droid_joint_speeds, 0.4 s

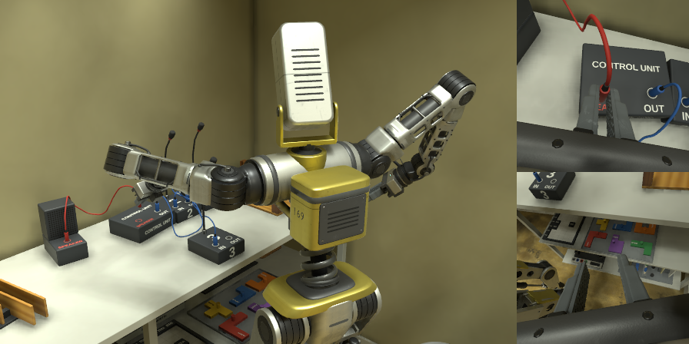R joints 21 135 -86 133 -155 -40 -150, 211 -359 985, 55 56 -62, 72 -70 0, 35. L joints 100 42 -123 92 -135 55 -87, 614 285 952, 67 23 -70, 33 -94 0, 10. Torso joints 438. Base. Camera -1043 726 1688, 82 -45 -35, -48 -88 0

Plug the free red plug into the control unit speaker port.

[0.00, 0.00, 0.00, 0.00, 0.00, 0.00, 0.00, 0.68, -0.33, -0.20, 0.00, -0.37, -0.51, -0.18, 0.32, 1.00, 0.000, 0.000, 0.000, 0.000]
